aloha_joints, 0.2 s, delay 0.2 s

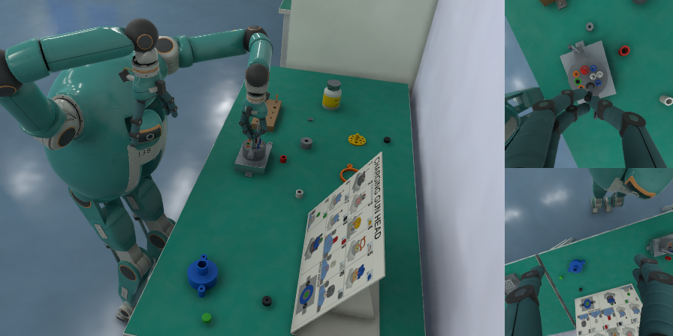R joints -7 147 55 101 -34 94 139, 322 -187 395, 0 0 -100, 0 100 0, 126, tips 0 -75 146, 12 74 147, -12 74 147. L joints 86 70 -61 117 98 -99 -120, 398 221 140, -6 7 -100, 99 -11 -7, 0, tips 0 9 145, 12 -11 147, -12 -5 146. Torso joints 468. Base. Camera 968 -936 1067, -34 69 -64, 89 46 3
[1.499, 1.215, -1.062, 2.044, 1.703, -1.723, -2.086, 0.00, 0.000, 0.009, 0.145, 0.012, -0.011, 0.147, -0.012, -0.005, 0.146, -0.115, 2.561, 0.959, 1.766, -0.592, 1.647, 2.434, 1.00, 0.000, -0.075, 0.146, 0.012, 0.074, 0.147, -0.012, 0.074, 0.147, 0.468, 0.000, 0.000, 0.000]

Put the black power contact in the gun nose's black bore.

[1.512, 1.189, -1.081, 2.039, 1.691, -1.753, -2.065, 0.00, 0.000, 0.005, 0.144, 0.012, -0.004, 0.144, -0.012, -0.005, 0.146, -0.115, 2.562, 0.960, 1.766, -0.592, 1.647, 2.434, 1.00, 0.000, -0.075, 0.146, 0.012, 0.074, 0.147, -0.012, 0.074, 0.147, 0.468, 0.000, 0.000, 0.000]
